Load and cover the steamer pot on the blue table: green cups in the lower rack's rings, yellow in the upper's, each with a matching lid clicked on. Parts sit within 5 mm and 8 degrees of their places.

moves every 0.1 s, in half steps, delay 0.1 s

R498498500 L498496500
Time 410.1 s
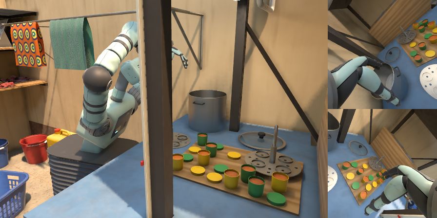C516 R494532496500600500596500473081t513490603i518589604m503590605e444526444 L520532581500600500404500527081t513510603i518411604m503410605e493533646

L498498500
R498498500
Re503496495 Le501496504
R498498500e502490492 L498498500e500490508
Re500488492 L496498501e498488510
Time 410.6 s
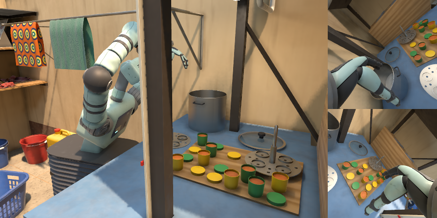C516 R495532496500600500596500473081t513490603i518589604m503590605e444525443 L520532580500600500404500527081t513510603i518411604m503410605e493532646

R498500500e500488492 Le498488510
Re498484489 L500500500e495484511
R500500500e496480489 Le493478513
Re496478489 Le491476514
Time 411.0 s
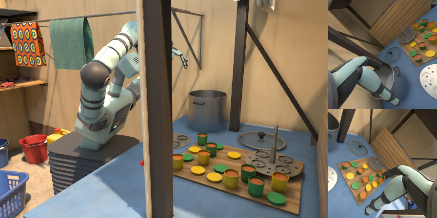C516 R494532496500600500596500473081t513490603i518589604m503590605e443522442 L520532581500600500404500527081t513510603i518411604m503410605e492529649

Re494476488 Le491472514
Re492474490 Le488470516
Re492474490 Le486468515
Re492474492 Le487466513
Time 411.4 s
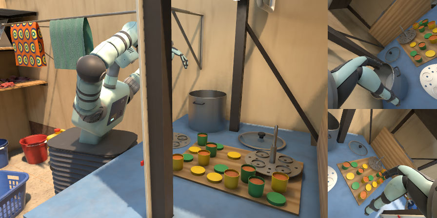C516 R494532496500600500596500473081t513490603i518589604m503590605e441516440 L520532581500600500404500527081t513510603i518411604m503410605e489522653

Re491472494 Le487466511
Re491472494 Le487466511
Re491472494 Le488466510
Re493472496 Le490466508
